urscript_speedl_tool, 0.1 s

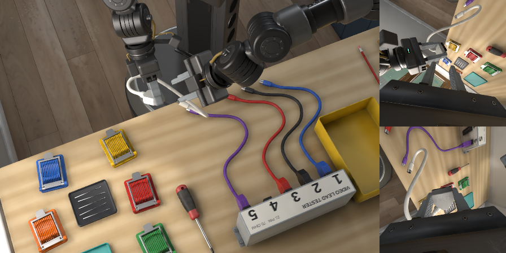R -108 1171 652, 21 87 -45, 29 -49 -82, 46. L -41 1078 614, -60 78 17, 37 46 -81, 33. Camera 1417, -2 90 43, 100 2 0

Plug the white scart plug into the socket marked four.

speedl(in_tool([-0.003, 0.030, -0.024, -0.47, -0.02, -0.82]), a=5) # right
rq_move(172) # right
speedl(in_tool([-0.028, -0.014, 0.030, 0.07, -0.03, 0.08]), a=5) # left
rq_move(178) # left
